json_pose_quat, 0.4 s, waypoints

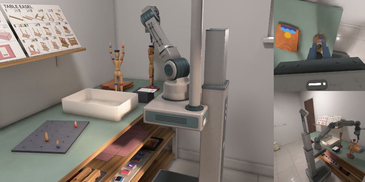R 415 -545 376, 6 -23 -97, -97 -25 0, 15. Base. Camera -361 1367 564, 42 -86 -27, -90 -43 -3
{"arm": {"position": [0.415, -0.545, 0.376], "rotation": [0.073, 0.786, -0.606, 0.097], "gripper": 0.015}, "base": [0.000, 0.000, 0.000]}

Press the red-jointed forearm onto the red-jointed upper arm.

{"arm": {"position": [0.412, -0.539, 0.387], "rotation": [0.073, 0.786, -0.606, 0.098], "gripper": 0.013}}
